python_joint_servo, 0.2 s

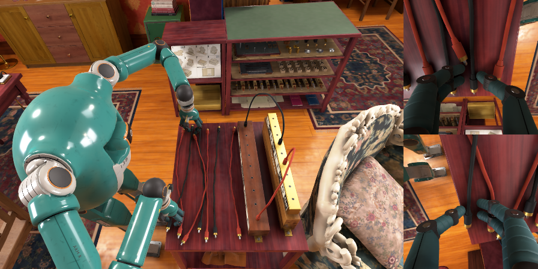R joints 51 63 -47 138 63 -97 86, 323 -206 16, 6 -1 -100, 99 -15 6, 19, tips 0 -18 145, 12 18 147, -12 18 147. L joints 66 74 -62 127 72 -81 61, 380 243 18, 5 1 -100, -99 14 -5, 20, tips 0 19 145, 12 -18 146, -12 -18 147. Torso joints 449. Base. Camera 500 -535 888, -6 65 -76, 100 2 -6
right.servo_j([0.884, 1.097, -0.824, 2.401, 1.105, -1.695, 1.499])
right.gripper.move(0.019)
right.move_thumb(0.000, -0.018, 0.145)
right.move_index(0.012, 0.018, 0.147)
right.move_middle(-0.012, 0.018, 0.147)
left.servo_j([1.144, 1.288, -1.089, 2.216, 1.259, -1.408, 1.064])
left.gripper.move(0.020)
left.move_thumb(0.000, 0.019, 0.145)
left.move_index(0.012, -0.018, 0.146)
left.move_middle(-0.012, -0.018, 0.147)
torso.move(0.449)
base.move(0.000, 0.000, 0.000)

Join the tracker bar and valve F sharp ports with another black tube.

right.servo_j([0.883, 1.098, -0.826, 2.402, 1.107, -1.692, 1.489])
right.gripper.move(0.018)
right.move_thumb(0.000, -0.017, 0.145)
right.move_index(0.012, 0.018, 0.146)
right.move_middle(-0.012, 0.019, 0.147)
left.servo_j([1.141, 1.290, -1.092, 2.218, 1.254, -1.403, 1.047])
left.move_thumb(0.000, 0.020, 0.145)
